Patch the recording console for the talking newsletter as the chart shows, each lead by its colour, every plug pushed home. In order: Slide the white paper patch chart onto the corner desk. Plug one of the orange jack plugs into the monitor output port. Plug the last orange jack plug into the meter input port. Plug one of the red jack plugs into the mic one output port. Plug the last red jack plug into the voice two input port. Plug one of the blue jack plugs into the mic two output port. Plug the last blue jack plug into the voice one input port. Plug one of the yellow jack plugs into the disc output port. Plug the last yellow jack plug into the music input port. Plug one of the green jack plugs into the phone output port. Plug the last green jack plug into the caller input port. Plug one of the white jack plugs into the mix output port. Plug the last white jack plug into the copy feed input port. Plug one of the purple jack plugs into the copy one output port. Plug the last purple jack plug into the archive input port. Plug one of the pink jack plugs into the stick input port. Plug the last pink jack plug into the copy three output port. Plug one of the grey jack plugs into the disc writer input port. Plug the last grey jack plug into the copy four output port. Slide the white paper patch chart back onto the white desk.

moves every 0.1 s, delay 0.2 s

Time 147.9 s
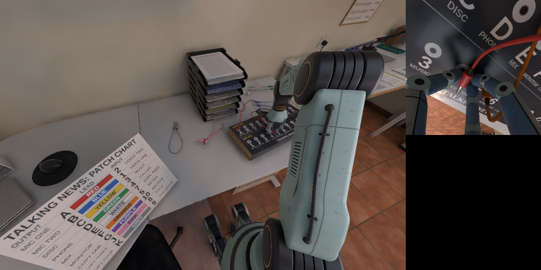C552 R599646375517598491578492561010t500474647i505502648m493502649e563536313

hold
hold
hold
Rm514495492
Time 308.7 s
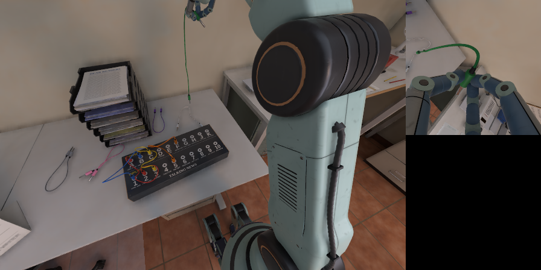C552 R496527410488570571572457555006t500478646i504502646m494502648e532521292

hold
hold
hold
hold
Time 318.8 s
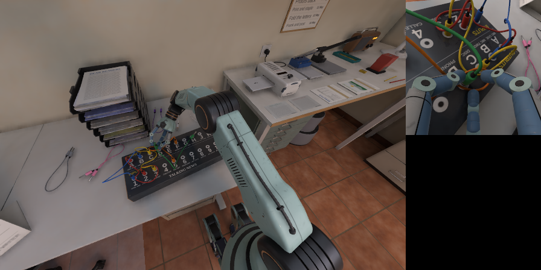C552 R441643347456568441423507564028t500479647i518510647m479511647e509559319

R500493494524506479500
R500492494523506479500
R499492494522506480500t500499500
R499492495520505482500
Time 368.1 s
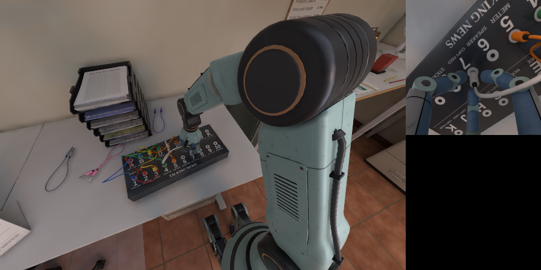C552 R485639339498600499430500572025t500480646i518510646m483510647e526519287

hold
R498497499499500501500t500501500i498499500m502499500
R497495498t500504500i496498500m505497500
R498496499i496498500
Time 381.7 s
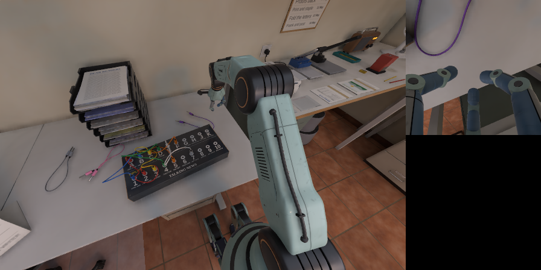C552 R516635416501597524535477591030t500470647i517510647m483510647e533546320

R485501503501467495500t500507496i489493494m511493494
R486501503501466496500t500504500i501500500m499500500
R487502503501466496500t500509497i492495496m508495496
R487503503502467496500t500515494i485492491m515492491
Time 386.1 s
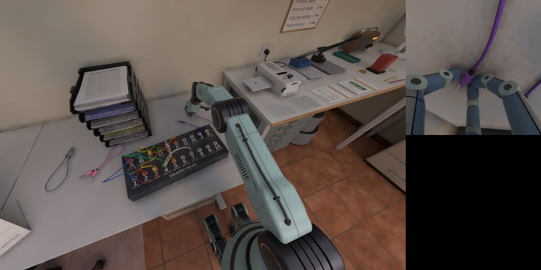C552 R477663425472593524437501422014t500470646i505503646m492504647e522577331

Rt500505501
Rt500505500
Rt500505500
Rt500502499i500499500
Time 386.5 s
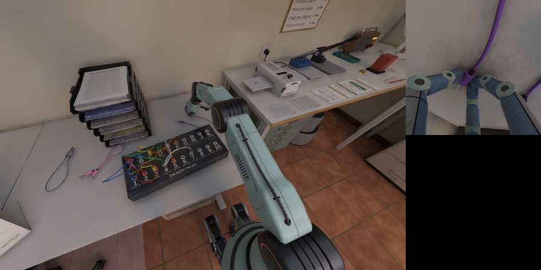C552 R477662425472593524437501423010t500475647i504503647m492503648e522577331

Rt500508497i492495495m513494493
Rt500514494i484490489m520490487
R500504500t500518492i479488484m526487481
R500503500
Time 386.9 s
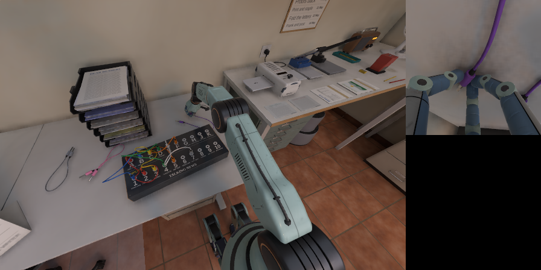C552 R477663425472593524437501422007t500477646i503502646m493502648e522577331

R500498500
R500491499m524488482
R500484500t500514494i483490487m521490485
R501482500t500511496i485492490m518492488
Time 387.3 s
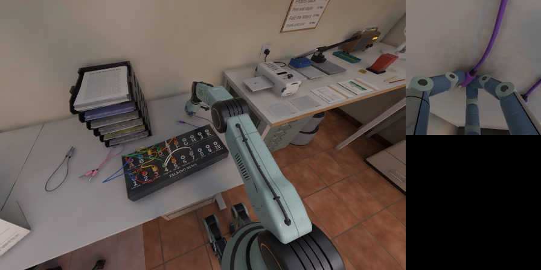C552 R477661424472593524437501422006t500478646i503502646m493502647e522576331

R501483500
R500486500
R500492500
hold
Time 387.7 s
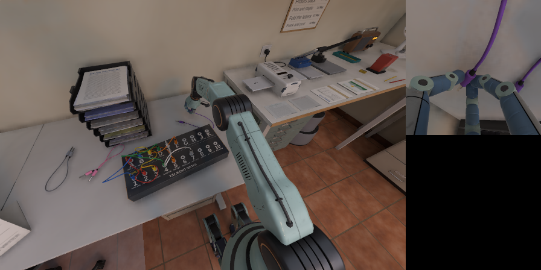C552 R478654424472593524437501422007t500478646i503502646m493502648e522572330

hold
hold
R500484499
R501468495498502501500
R505456484492508504500t500512495i484491489m519491487
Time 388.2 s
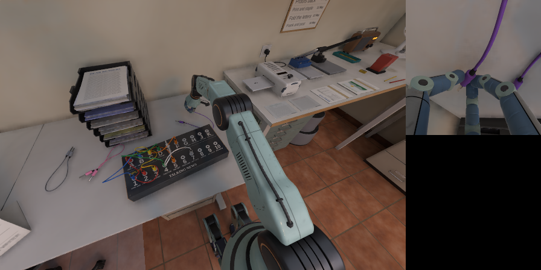C552 R478653424472593523437500422007t500478646i504502646m493502648e522570329

R508453473485515507500i485492490m518492488
R511458464480520508500t500513494i483491488m520491486
R512465458477523508500t500515493i481489486m522489484
R513472457476523508500t500517492i479488484m524488482
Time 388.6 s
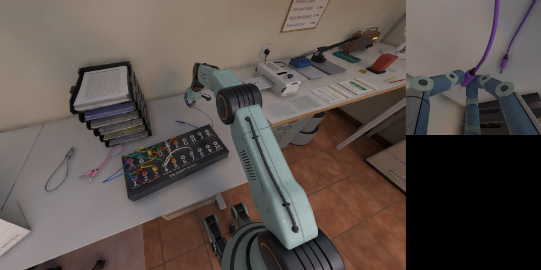C552 R480634416468593515426485435007t500478646i504502646m493502648e526555324

R513478458476522507500
R512482459475522506500
R511483460475522506500t500516493
R510483461474522505500
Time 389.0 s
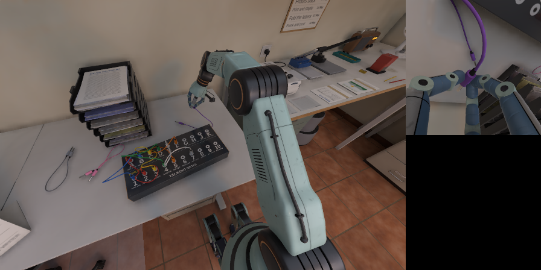C552 R485622397459591496413459473006t500478646i503502646m493502647e532542317

R509482461473522505500
R505481461473522504500
R501479461473521504500
R493476466473520503500
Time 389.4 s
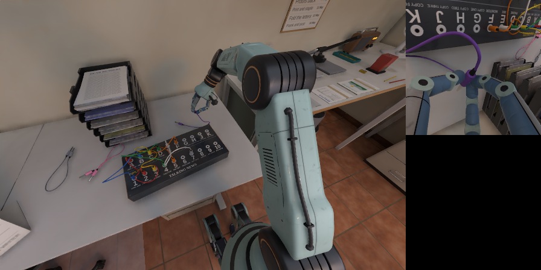C552 R489614379447582479416451521006t500478646i503502646m493502647e537533310

R484475472472520503500
R470482481471519503500
R462494490471518503500
R471523497471518502500
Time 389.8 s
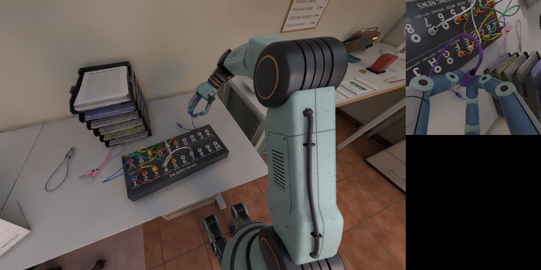C552 R483603365434568467431464563006t500478646i503502646m493502647e537530306

R484549499473517502500
R494562500479513502500
R499562501486508502500
R500554500493505501500
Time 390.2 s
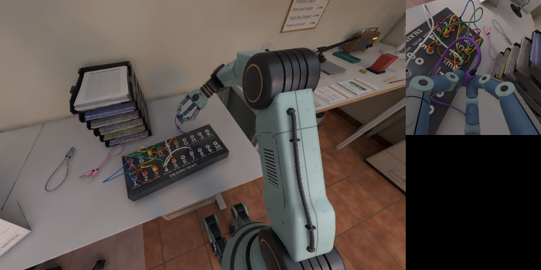C552 R472616363424551461451494587006t500478646i503502646m493502647e534541316

R500540500t500514493i481489486m522490484
R500522499t500516492i480488484m524488482
R500507500t500511495i485492490m518492488
hold
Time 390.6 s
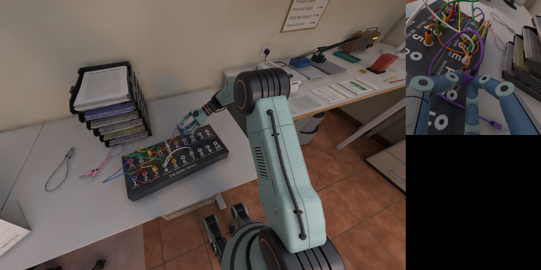C552 R472637363421546461456501590006t500478646i503502646m493502647e534551323

hold
hold
R503502499t500512495i484491489m520491487
R504504499501500501500i484491488
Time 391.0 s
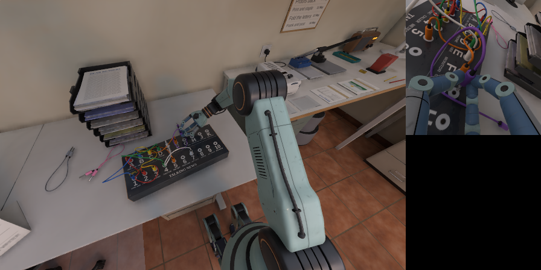C552 R472637364421547461456501590006t500478646i503502646m493502647e534551323

R503504499m520491486
R501504500
R500505500t500513495
R500507500
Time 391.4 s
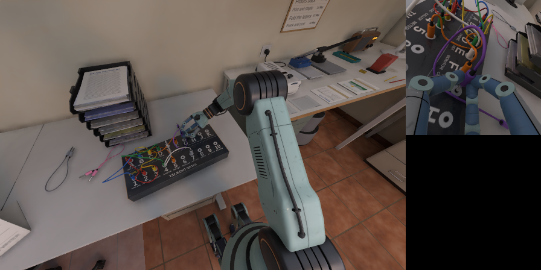C552 R473639363420546462457500590006t500478646i503502646m493502647e534551324

R502506501
R504504502
R503503501
R501504500
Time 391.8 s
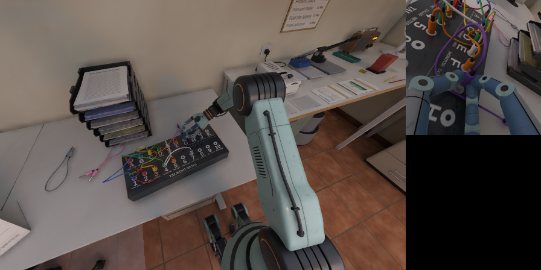C552 R474641364420546461456500590006t500478646i503502646m493502647e534553325

R500506500
R500507501t500514494i482490487m521490486
R500506501t500515493i480489485m523489484
Rt500517492i478488483m525488482
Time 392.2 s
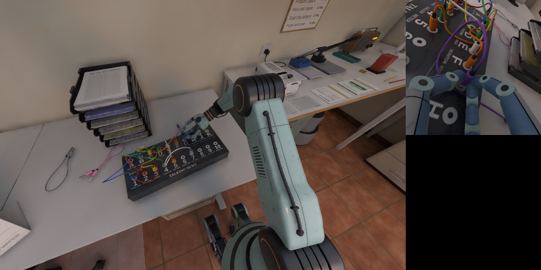C552 R474643364420546461456500590006t500478646i504502646m494501647e534554325

Rt500518491i477487482m526487480
R500501500
Rt500514494i482490487m520490486
Rt500505498i494496496m507496496
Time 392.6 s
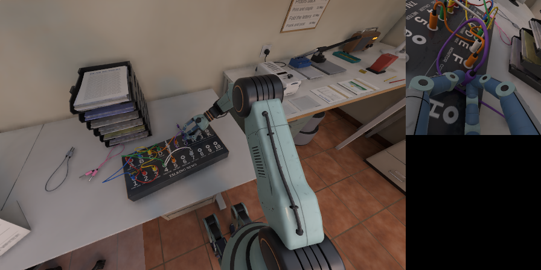C552 R474644364420546461456500590006t500478646i504502646m494501647e534555326

Rt500499500i501500500m499500500
Rt500497500i503501500m497502500
Rt500495500i504502500m496502500
Rt500494500i513507500m490507499
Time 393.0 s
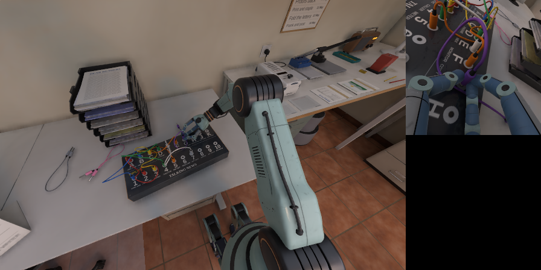C552 R474644364420546461456500590010t500476646i505503646m492502648e534555326

Ri514509500m491507499
Rt500501500i510506500
R500500500501500499500t500506500i504503500m494505500
R499499500503500493500t500509500m494504501
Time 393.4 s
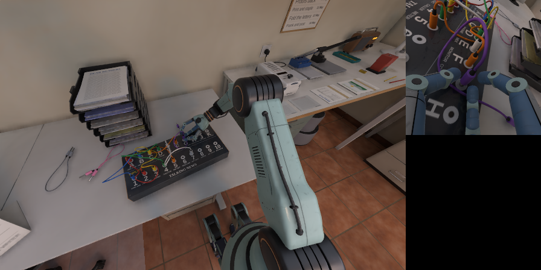C552 R474644364420546461456500590027t500471646i517510646m487507645e534554326

R498498499506500487500m493504502
R498497498509499482500m493504502
R498496498510499478500
R497496497511500475500t500502500m497501501
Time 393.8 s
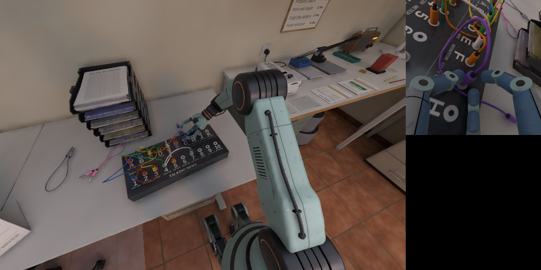C552 R474643363430563466456500590027t500478647i518511646m482511646e532547320

R496496495513500474500m501499500
R496494494513500473500m502498500
R497493495513500473500
R498493496513500475500t500499500m502499500
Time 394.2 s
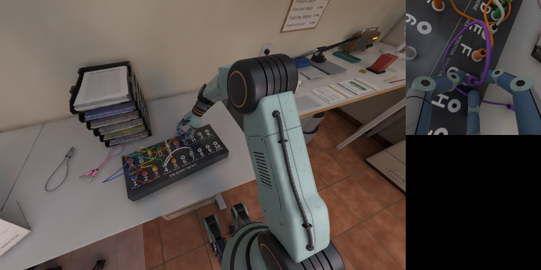C552 R474642362459589479456501590027t500480647i518511646m480512647e526535309

R498492496512500476500
R498493496510500479500
R498494497508500483500
R499497498504500491500
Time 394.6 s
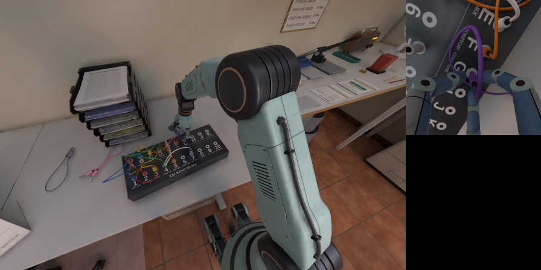C552 R474639361492600496456500590026t500479647i518511646m482511647e519531301

R500499500501500497500
hold
hold
hold
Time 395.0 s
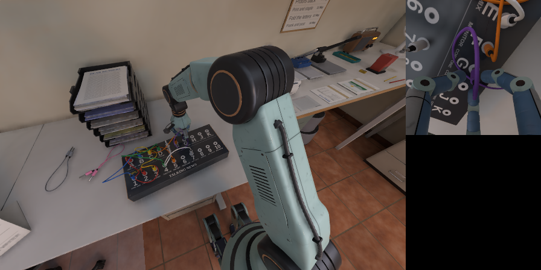C552 R474638361501600500456500590026t500479647i518511646m482511647e517531300

hold
R499499500t500505500i497498501m505497500
R498498499
R498498499t500505500i496498500
Rt500505500i495497500m505497500
Rt500505500i495497500m505497500
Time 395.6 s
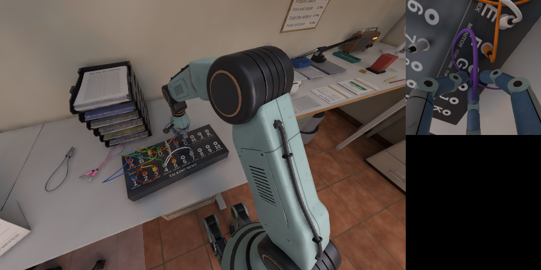C552 R473638360501600500456500590018t500484647i516509647m486508647e517531300

Rt500505500i495497500m505497500
R501501501t500505500i495497500m501499500
R501502501t500505500i495497499m500500499
R501506500t500501500i499499499m502499499
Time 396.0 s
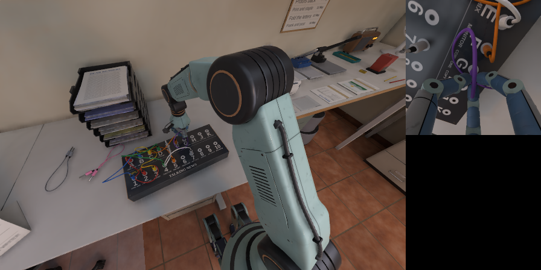C552 R473638360501600500456500590007t500490647i510506647m490506647e517531300

R501510500t500505497i493495495m510494495
R500513500500500500500
R500516500i493496496
R500515500500500500500i493497497m508495496
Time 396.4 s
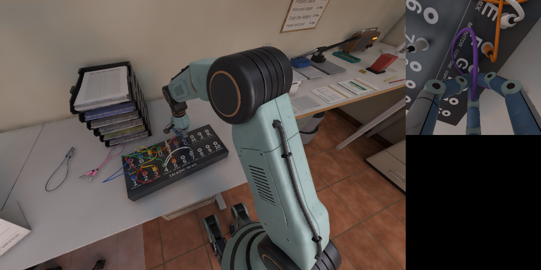C552 R473640361500600500456500590005t500491646i509505646m491505647e517532301

R500511500
hold
hold
Rt500502499i496498498m504498498
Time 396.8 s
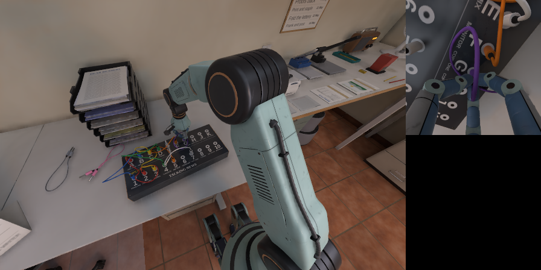C552 R473642361500600501456499590005t500490646i509505646m490505646e516532301

R500509499t500501500i499500500m501500500
R500507499t500498500i502501500m498501500
R500502500t500496500i504502500m496502500
R500489500t500491500i508505500m493504500
R500472500t500489501i509505501m492505500
R500454499t500493500i505503501m495503500
R500444501500498500500t500498500m498501500
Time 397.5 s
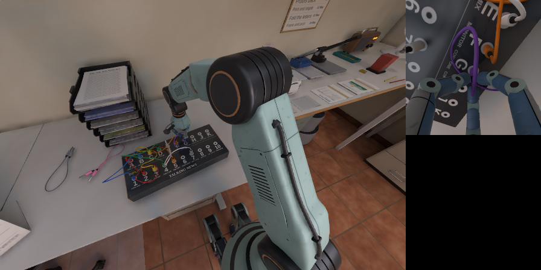C552 R473636361500600500456500590019t500482646i515508646m485509646e518530299

R498444509499491501500
R494450519499482503500i499500500
R490473533499474504500
R486496543499470505500
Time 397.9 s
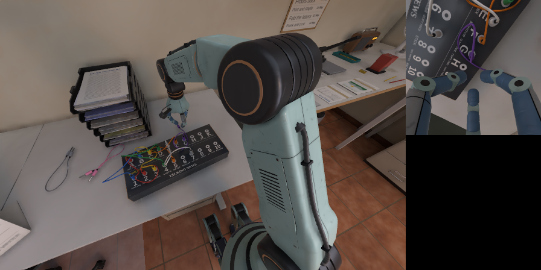C552 R472612365498600500444499583024t500480646i517510647m483510646e521526295

R486511546500468506500
R487516543501468506500
R489519540503468507500
R489522538504468508500
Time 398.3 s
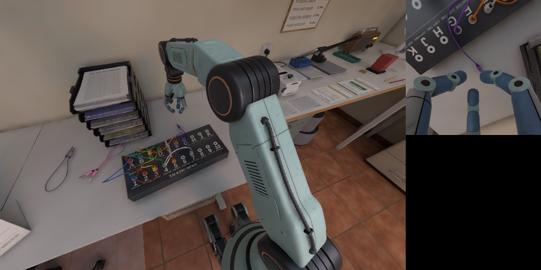C552 R466613383491600497413494548023t500480646i517510646m483510646e516542310

R490527536506468508500
R490533532507469508500
R494542522507470508500
R496550513505472507500
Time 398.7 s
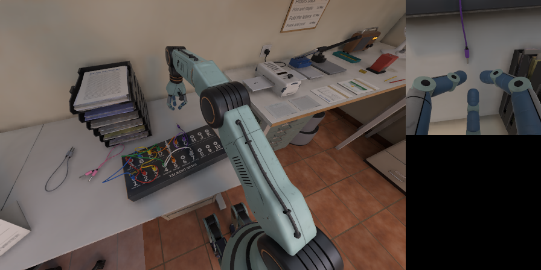C552 R462624398481598497402481502023t500480646i517510646m483510646e513562322

R498546506503481504500
R500537503501491502500
R500522500500497501500
R500507500
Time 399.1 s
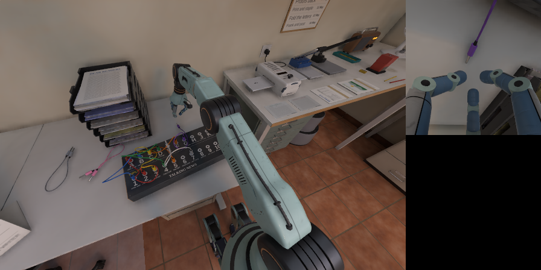C552 R461643401476597495407475472023t500480646i517510646m483510646e513573326

hold
hold
Rt500489501i491495501m509495501
hold
Rt500491500i491495500m510495500
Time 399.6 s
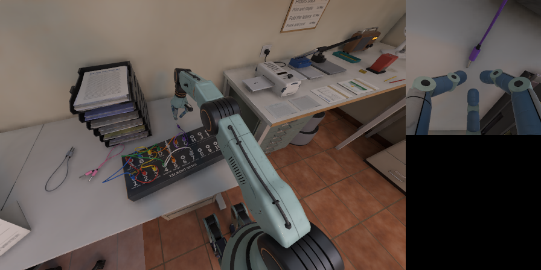C552 R460645401476597495407475472023t500479646i516509647m484509647e513573327

hold
hold
hold
hold
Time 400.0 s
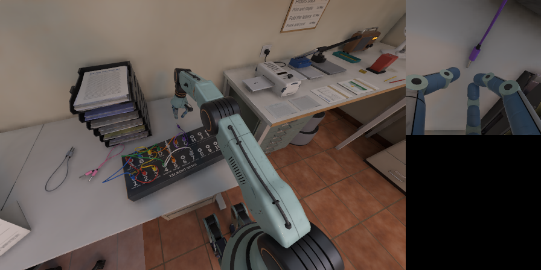C552 R460645401476597495407475472016t500470646i507504647m493504647e513573327

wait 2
R498515491503498501500
R496530482505496502500
R495536482505496502500
R494535488504498501500
R495522494502499501500
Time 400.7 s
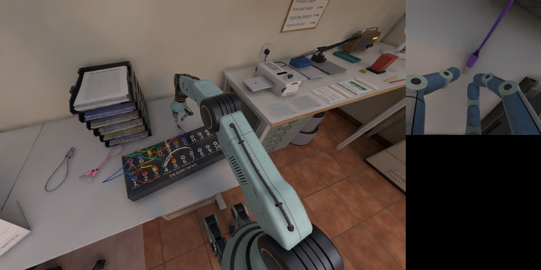C552 R459653397474597498409475467016t500470646i507504647m493504647e513566324

hold
R500501500
hold
Rt500504501i496498500m504498500
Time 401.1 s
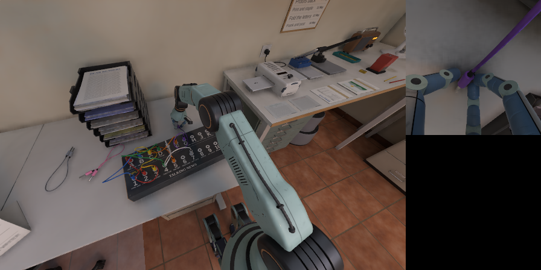C552 R458661395473596501410475465015t500470646i507504647m493504647e512566324

R500499500
R500497500t500504500i496498499
Rt500506500
hold
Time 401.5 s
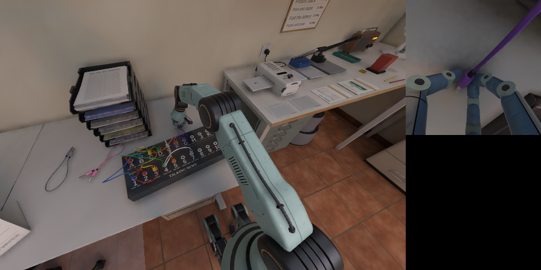C552 R458660395473596501410475465011t500474647i507503648m494503648e512565323

Rt500501500m504498498
Rt500506497i488494493m512493493
Rt500512494i481489487m520489487
Rt500517492i475487482m525486481
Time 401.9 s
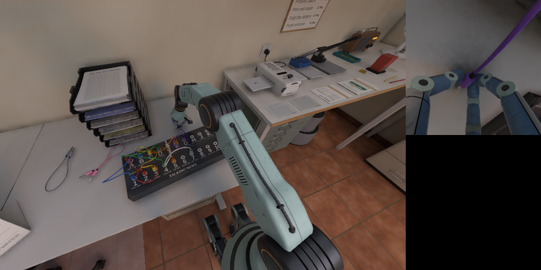C552 R458660395473596501410475465009t500476647i506503648m494503648e512565323

hold
R500499500i476488482
R500494500
R500488500
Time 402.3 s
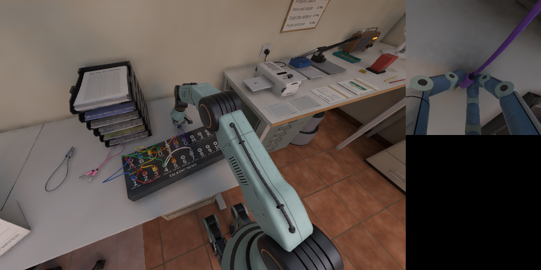C552 R458660395473596501410475465006t500478646i505501647m495502648e512565323

R500484500
R500483500
R500484500
R500486500
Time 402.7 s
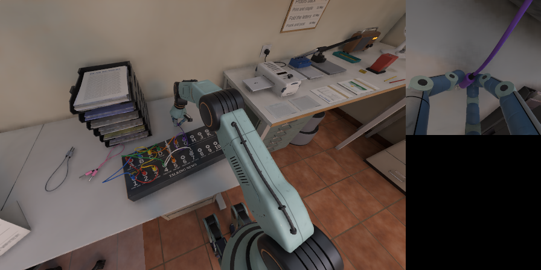C552 R458654395473596501410475465006t500478646i505501647m495502648e513562322

R500492500
hold
hold
R500484500
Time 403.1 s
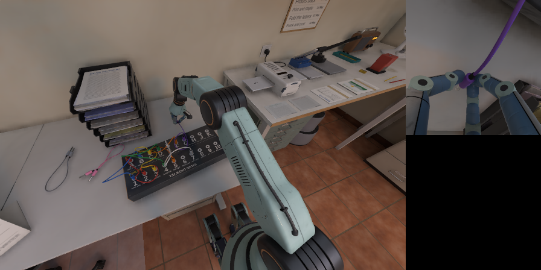C552 R458650395473596501410475465006t500478646i505501647m495502648e513561322

R500465500
R500449499499500499500t500516493
R501442498496501499500
R510441490490505497500
